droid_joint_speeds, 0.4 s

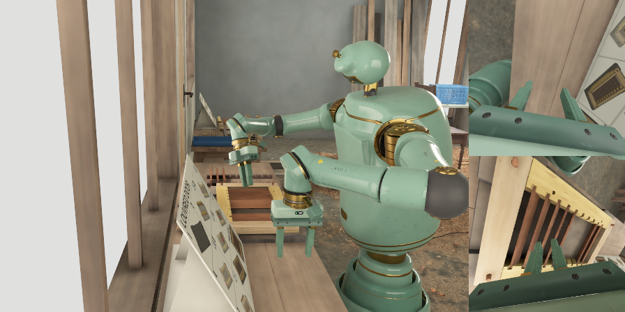R joints 77 47 -65 109 127 -100 53, 464 -141 77, -14 43 -89, -55 71 43, 18. L joints 93 81 -82 127 122 -108 -10, 399 362 84, 0 0 -100, 100 1 0, 56. Torso joints 229. Base. Camera 598 1220 553, -6 -96 -27, -100 6 2

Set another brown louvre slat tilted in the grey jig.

[0.13, 0.25, 0.04, -0.35, 0.20, -0.72, -1.18, 0.84, 0.00, 0.00, 0.00, 0.00, 0.00, 0.00, 0.00, 0.49, 0.000, 0.000, 0.000, 0.000]
